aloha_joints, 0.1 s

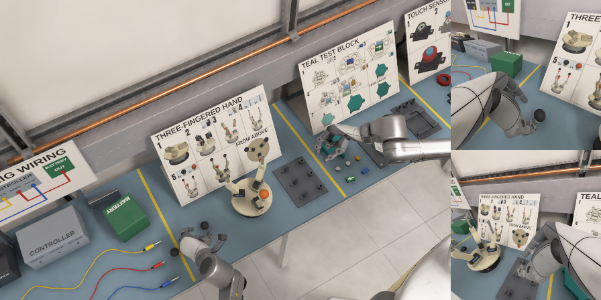R joints 17 58 -42 125 32 -41 80, 556 -181 197, 1 64 -77, 100 -1 0, 10, tips 15 32 134, 16 69 136, 7 47 80, -11 43 71. L joints 11 43 -43 98 -8 -41 118, 629 269 59, 39 -51 -76, -80 -60 0, 27, tips 14 -21 134, 17 -80 136, 7 -47 80, -11 -43 71. Torso joints 873. Camera 131 446 1407, 44 -27 -85, -59 -81 -5
[0.186, 0.751, -0.751, 1.718, -0.134, -0.718, 2.058, 0.26, 0.014, -0.021, 0.134, 0.017, -0.080, 0.136, 0.007, -0.047, 0.080, -0.011, -0.043, 0.071, 0.290, 1.015, -0.734, 2.183, 0.564, -0.709, 1.391, 0.10, 0.015, 0.032, 0.134, 0.016, 0.069, 0.136, 0.007, 0.047, 0.080, -0.011, 0.043, 0.071, 0.873]

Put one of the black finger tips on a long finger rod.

[0.200, 0.710, -0.755, 1.666, -0.152, -0.703, 2.054, 0.26, 0.014, -0.020, 0.134, 0.017, -0.080, 0.136, 0.007, -0.047, 0.080, -0.011, -0.043, 0.071, 0.290, 1.015, -0.735, 2.182, 0.565, -0.709, 1.391, 0.09, 0.015, 0.032, 0.134, 0.016, 0.069, 0.136, 0.007, 0.047, 0.080, -0.011, 0.043, 0.071, 0.873]
